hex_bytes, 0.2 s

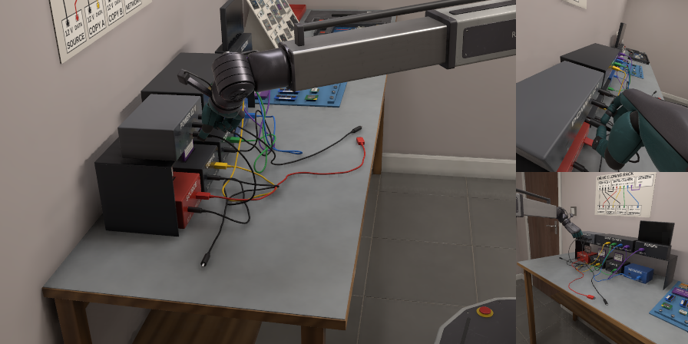R -139 590 1313, -44 90 7, 22 3 97, 0, tips 17 38 104, 19 57 105, 7 32 69, -8 29 63, -17 31 56. Base. Camera 777, -2 46 89, 100 4 0

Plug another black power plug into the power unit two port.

82F80380F7F97EB7DDFF4800800800800800800800800800800800800800800800800800800
